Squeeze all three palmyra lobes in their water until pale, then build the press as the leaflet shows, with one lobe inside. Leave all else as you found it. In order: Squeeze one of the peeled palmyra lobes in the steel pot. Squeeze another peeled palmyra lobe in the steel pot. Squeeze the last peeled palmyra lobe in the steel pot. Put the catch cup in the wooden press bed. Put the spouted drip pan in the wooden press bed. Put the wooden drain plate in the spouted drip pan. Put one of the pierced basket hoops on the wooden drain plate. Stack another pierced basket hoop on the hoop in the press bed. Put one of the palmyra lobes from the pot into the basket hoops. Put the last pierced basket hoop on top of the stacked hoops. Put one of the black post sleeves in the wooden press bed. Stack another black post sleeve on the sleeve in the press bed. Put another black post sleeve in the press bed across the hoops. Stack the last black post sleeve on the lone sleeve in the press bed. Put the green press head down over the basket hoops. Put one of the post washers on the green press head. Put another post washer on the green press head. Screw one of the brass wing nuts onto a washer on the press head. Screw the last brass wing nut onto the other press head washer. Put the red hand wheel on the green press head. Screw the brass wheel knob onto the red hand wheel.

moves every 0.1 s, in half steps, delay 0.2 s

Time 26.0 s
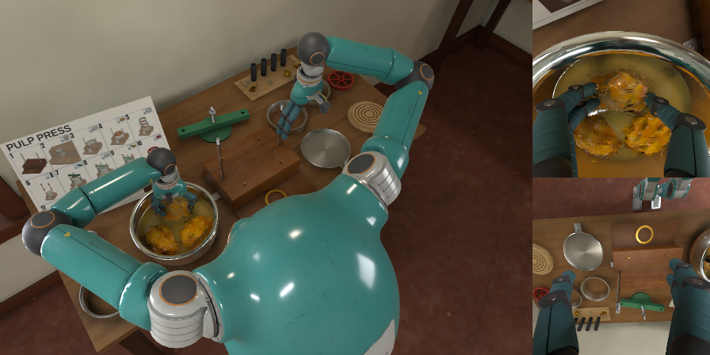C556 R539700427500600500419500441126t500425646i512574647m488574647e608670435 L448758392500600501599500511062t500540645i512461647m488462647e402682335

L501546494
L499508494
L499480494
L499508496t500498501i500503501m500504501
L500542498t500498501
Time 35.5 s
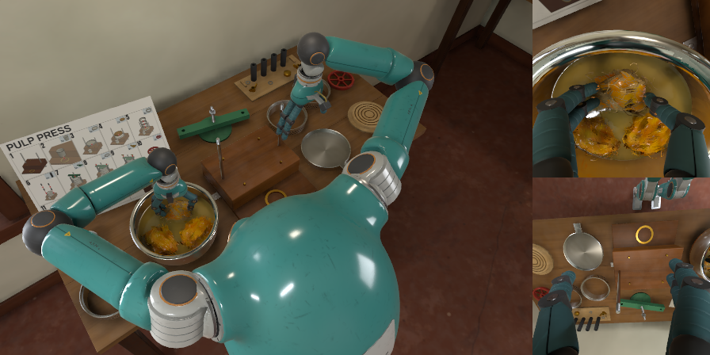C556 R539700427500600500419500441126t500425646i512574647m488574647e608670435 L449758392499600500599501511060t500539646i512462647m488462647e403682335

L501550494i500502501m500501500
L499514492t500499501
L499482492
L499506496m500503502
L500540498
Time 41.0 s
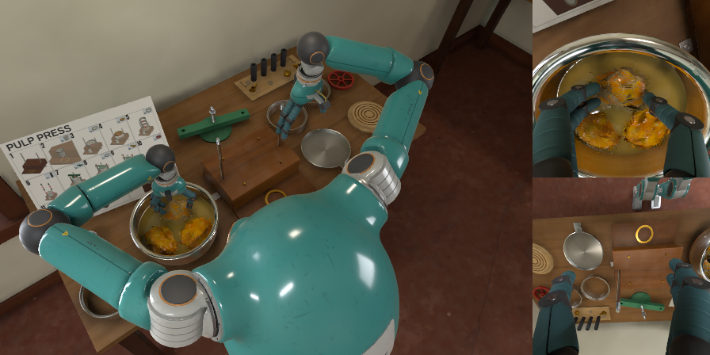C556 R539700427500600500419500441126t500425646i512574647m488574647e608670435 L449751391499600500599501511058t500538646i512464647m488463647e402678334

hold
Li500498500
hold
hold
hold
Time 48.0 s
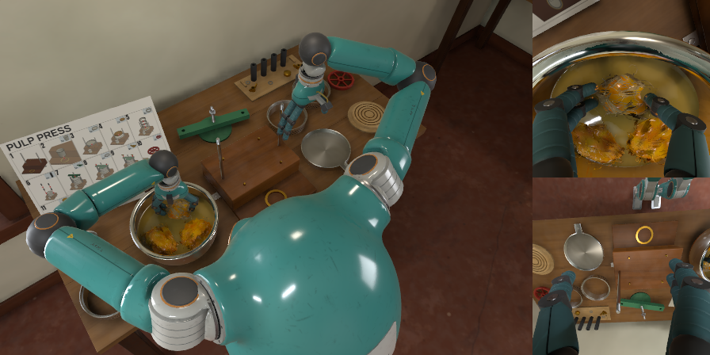C556 R539700426500600500419500441126t500425646i512574647m488574647e608670435 L449758392499600501600501502063t500540645i512460646m488460646e403683335

L500544498
L501556494
L501550492
L499510492
L499484492t500497501
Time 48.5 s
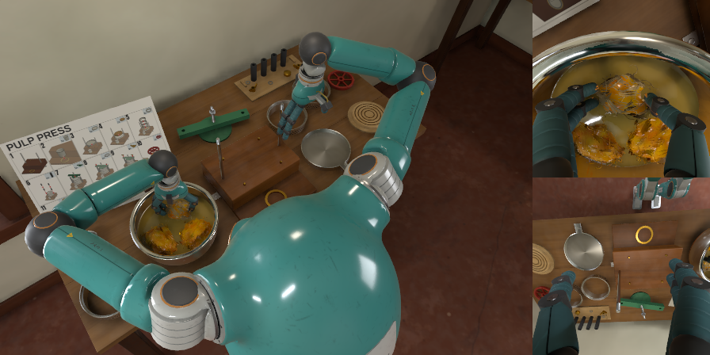C556 R540700426500600500419500441126t500425646i512574647m488574647e608670435 L449759392498600502600502503064t500541645i512460646m488460646e403683335

L499512496
L500544498i500503501
L501556496
Li500502501
L499512492
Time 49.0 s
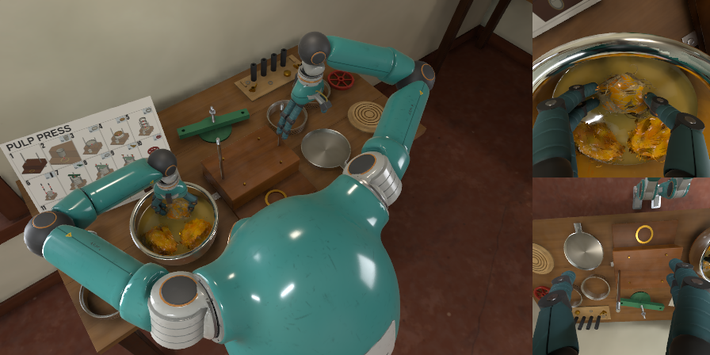C556 R539700426500600500419500441126t500425646i512574647m488574647e608670435 L449759392499600501600501502063t500540646i512461646m488460646e403683335

L499484492
L499512494
L499546496t500498500
L501556496
hold
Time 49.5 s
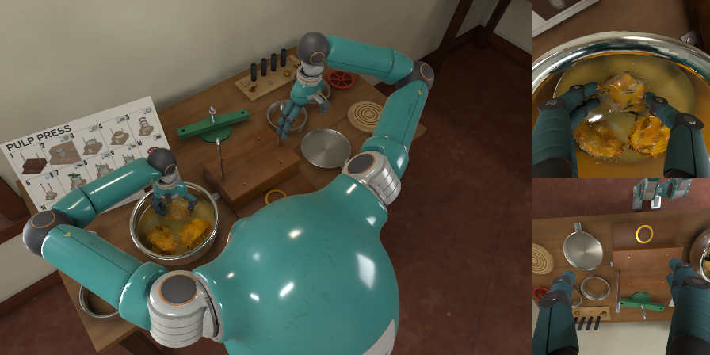C556 R539700426500600500419500441126t500425646i512574647m488574647e608670435 L449759392499600501600501502062t500540646i512461647m488461647e403683335

L499512492t500497500
L499484492i500504501
L499512494i500504501m500504501
L499544496e504518499
L501556496i500503500
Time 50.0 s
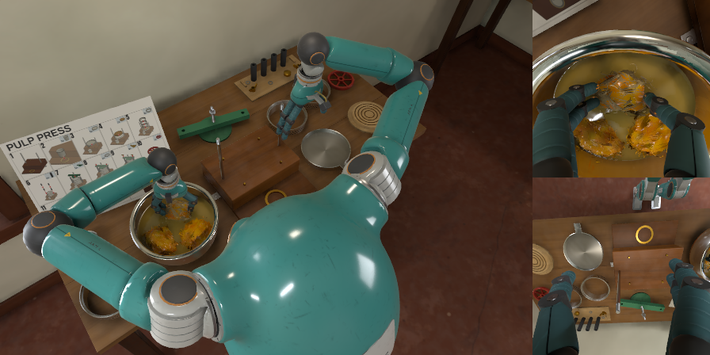C556 R539700427500600500419500441126t500425646i512574647m488574647e608670435 L449758392499600500600501502061t500539645i512461647m488462647e403683335

hold
L499512492m500503501
L499472492
L499454494t500498501
L502446498i500502500
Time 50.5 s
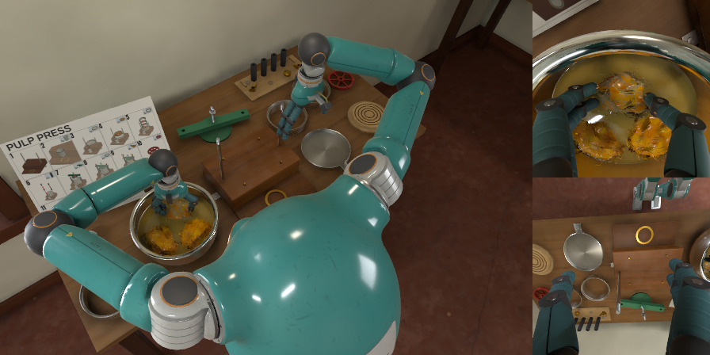C556 R539701427500600499419500441126t500425646i512574647m488574647e608670435 L449757391499600499600501502060t500539645i512462647m488462647e403681335

L502468498t500502500i500498500m500499500
L502490500m500498500
hold
hold
hold
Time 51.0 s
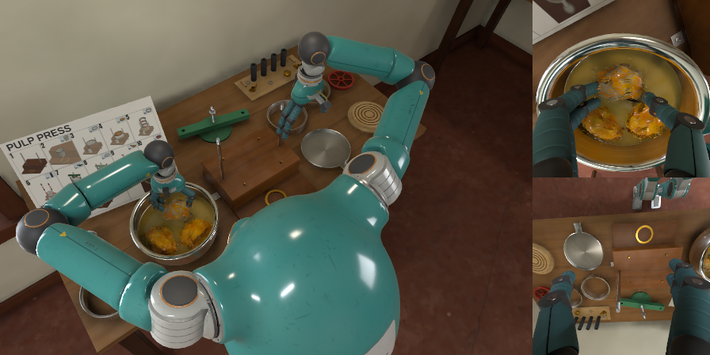C556 R539700427500600500419500441126t500425646i512574647m488574647e608670435 L449749391500600500600500502061t500540646i512462647m488462647e402677334

hold
L500504500
hold
hold
hold
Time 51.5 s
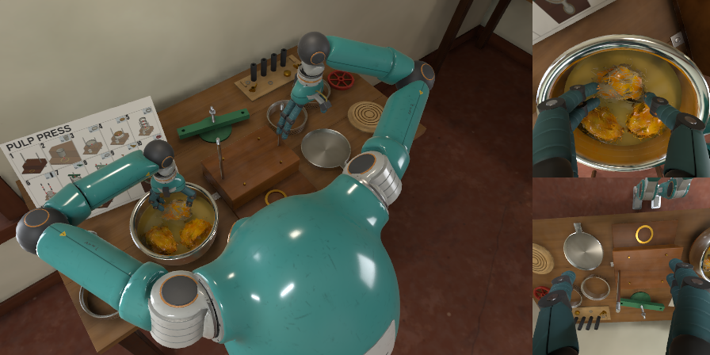C556 R539700427500600500419500441126t500425646i512574647m488574647e608670435 L449750391500600500600500503061t500540646i512462647m488462647e402677334

hold
hold
hold
hold
hold
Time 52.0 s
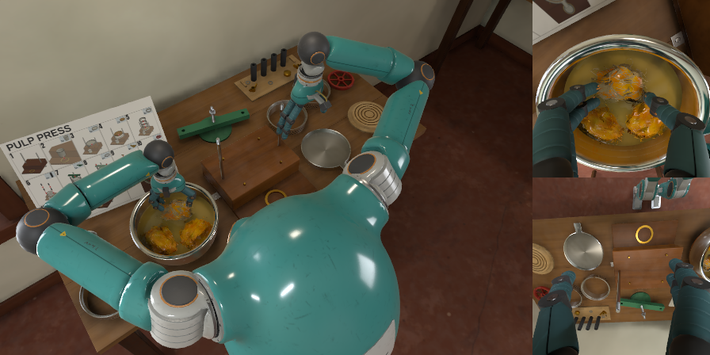C556 R539700427500600500419500441126t500425646i512574647m488574647e608670435 L449750391500600500600500503061t500540646i512462647m488462647e402677334

hold
L500522500
L498544500
L498552498
L500550498502500500500
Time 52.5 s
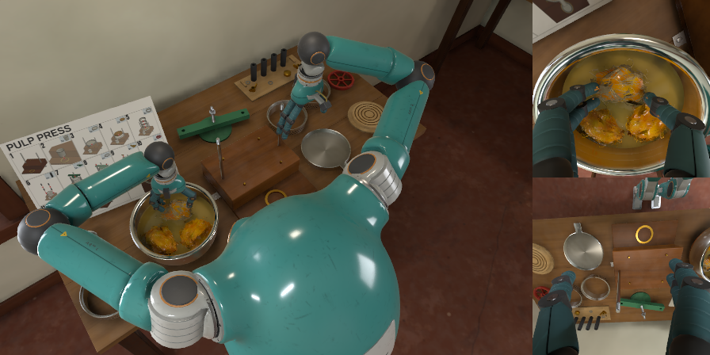C556 R539700427500600500419500441126t500425646i512574647m488574647e608670435 L449754391500600500600500503061t500540646i512462647m488462647e402680334

L500544500
L499548496
L499546494m500501500
hold
Lt500497501i500503501m500503501
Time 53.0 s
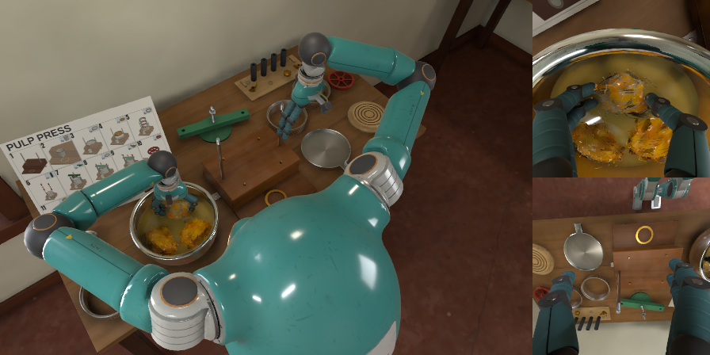C556 R539700426500600500419500441126t500425646i512574647m488574647e608670435 L449759392499600502600501503067t500542645i512459646m488459646e403683334

Lt500496501
Li500504502m500504502
Lt500495501m500505502
L497540494i500505502
L497534494t500494501m500506502
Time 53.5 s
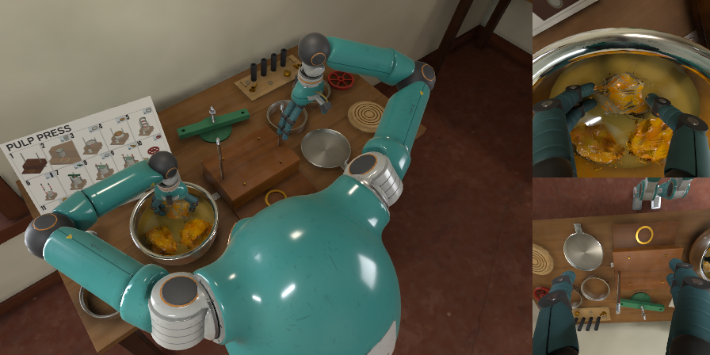C556 R539700426500600500419500441126t500425646i512574647m488574647e608670435 L449760392499600502600501503067t500542645i512458645m488458645e403684334

L499502494i500506502
L499482494m500506502
L499510496t500494501i500506502m500506502
L500544498i500505501m500505501e502516502
L499554496
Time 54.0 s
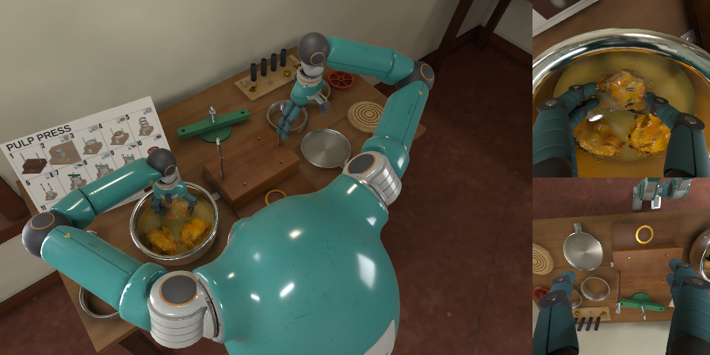C556 R539700427500600500419500441126t500425646i512574647m488574647e608670435 L449758392500600501600500503061t500540646i512461647m488462648e402683334

L499548494m500505500
L499512494
L499484492i500505500
L499512494t500496500i500505500
L500544498
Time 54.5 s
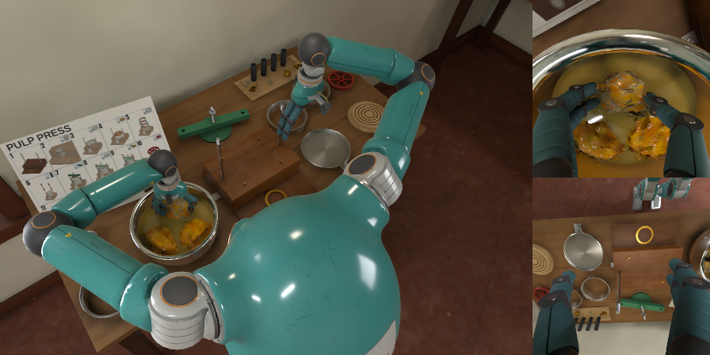C556 R539701427500600499419500441126t500425646i512574647m488574647e608670435 L449757391499600501600501503061t500539646i512461648m488462647e402681334

L501556496t500497499m500502499
hold
L499510494t500497500
L499484492
L499512496m500503501
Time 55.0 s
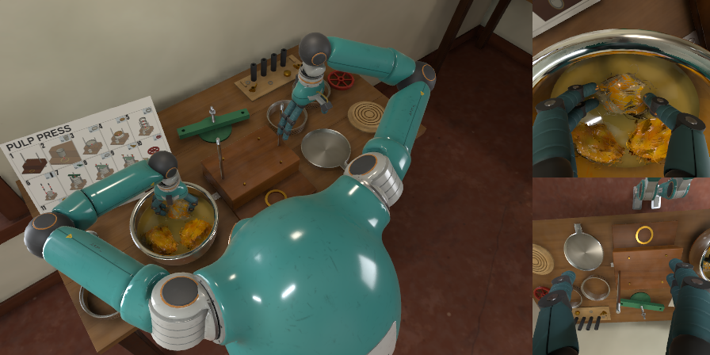C556 R539700426500600500419500441126t500425646i512574647m488574647e608670435 L449758392499600501600501503061t500539645i512461646m488461646e403682335

L500544498m500502501
L501554496t500498500i500503500m500499501
Lt500498500i500503500
L499510492
L499484492
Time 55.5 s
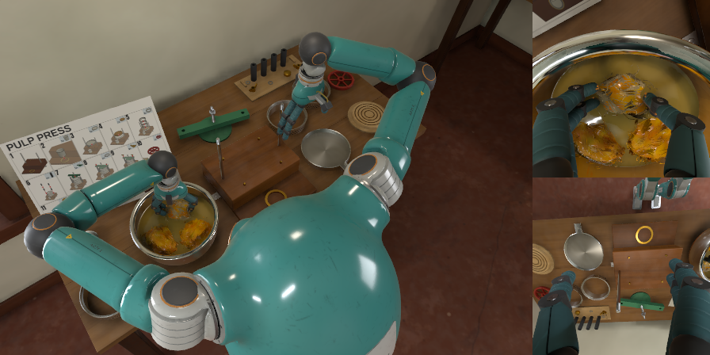C556 R540700426500600500419500441126t500425646i512574647m488574647e608670435 L449759392499600502600501503062t500539645i512460646m488461646e403683335

L499510496
L500544498t500499501
L501554496
Lm500501501
L499510494
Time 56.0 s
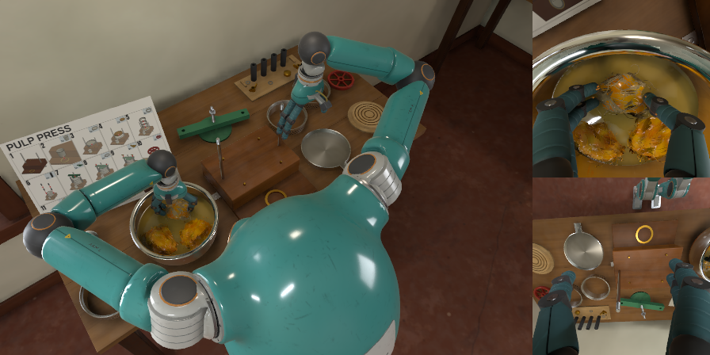C556 R539700426500600500419500441126t500425646i512574647m488574647e608670435 L449759392499600502600501503062t500540645i512461646m488460646e403683334

L499482492e495482497
L499510496
L500544498t500499500
L501554496
Li500502501
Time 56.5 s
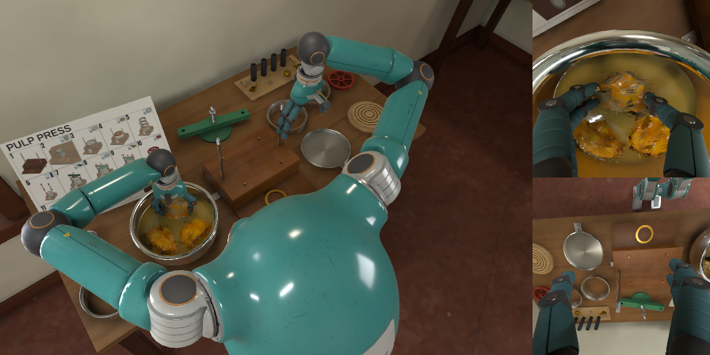C556 R539700426500600500419500441126t500425646i512574647m488574647e608670435 L449759392499600502600501503062t500540646i512462646m488460647e403682334

L499510492
L499482492i500503502
L499510496m500503501
L502544498
L501554496m500501500
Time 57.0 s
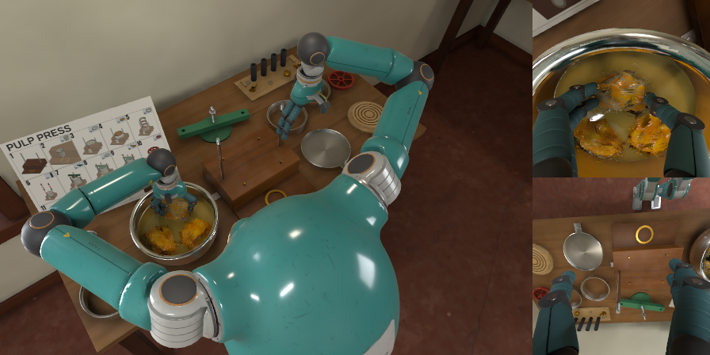C556 R539700427500600500419500441126t500425646i512574647m488574647e608670435 L448758392500600501600500503062t500540646i512462647m488461647e402682334

Lm500502500
L499510492
L499482492m500504501
L499510496m500504501
L502542498
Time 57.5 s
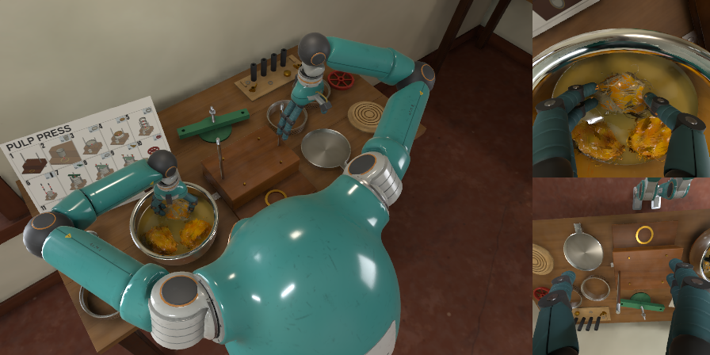C556 R539701427500600499419500441126t500425646i512574647m488574647e608670435 L449758391499600501600501503062t500540646i512461647m488460646e402682334

L501554496m500501500
Lt500498500
L501508492m500503501
L501482492
L499510496m500504502e500498498
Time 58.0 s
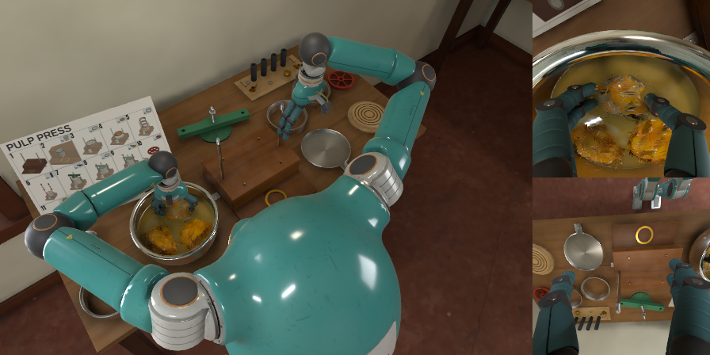C556 R539700426500600500419500441126t500425646i512574647m488574647e608670435 L449759392499600501600501503064t500541645i512460647m488459646e403683334

L500542498t500498500i500504500
L501552496
L501548492
L501508492
L501482492t500497501
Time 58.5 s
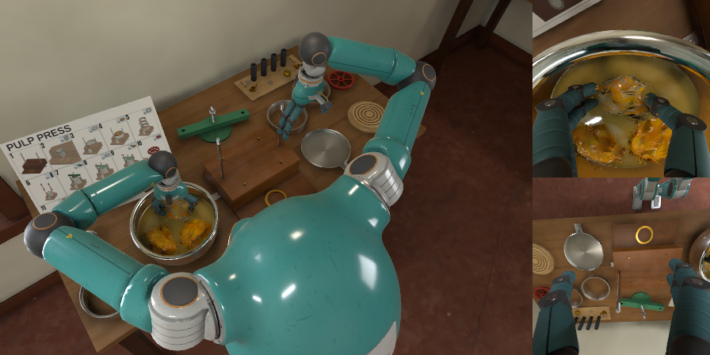C556 R540700426500600500419500441126t500425646i512574647m488574647e608670435 L449760392499600502600501503064t500541645i512460646m488459646e403683335

L499510496
L500542498m500504500
L501554496m500503500
hold
L499508492t500497501
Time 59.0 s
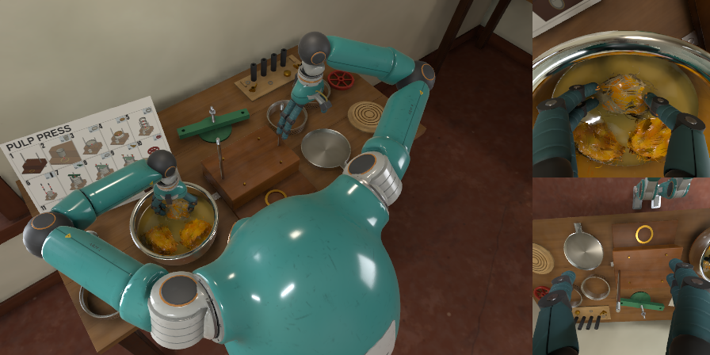C556 R539700426500600500419500441126t500425646i512574647m488574647e608670435 L449759392499600502600501503063t500541645i512461646m488460646e403683334

L499482492m500505501
L499510496t500497501
L502542498
L501554496t500497500i500502500
hold
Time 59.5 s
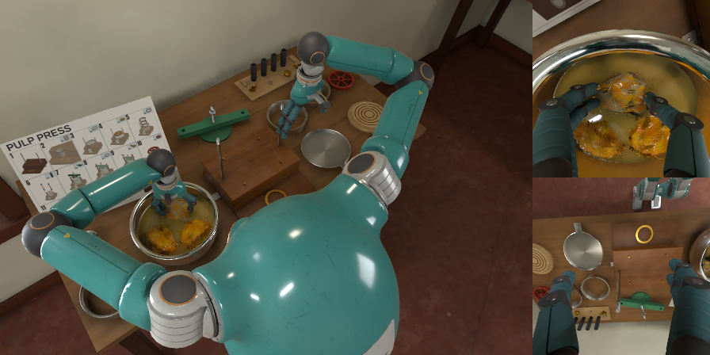C556 R539700426500600500419500441126t500425646i512574647m488574647e608670435 L449759392499600502600501503062t500540646i512462647m488461646e403683334

L499508492i500503501
L499482492
L499510496t500497500
L500542498e505518503
L501554496
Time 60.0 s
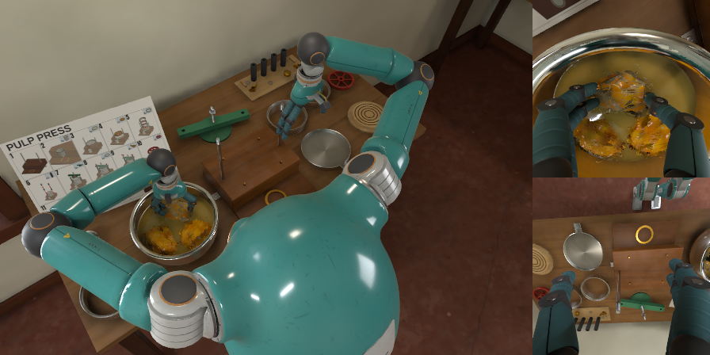C556 R539700427500600500419500441126t500425646i512574647m488574647e608670435 L448758392500600501600500503060t500539646i512462647m488462647e402683334

hold
L499508494
L499482492
L499510496
L500542498m500503501
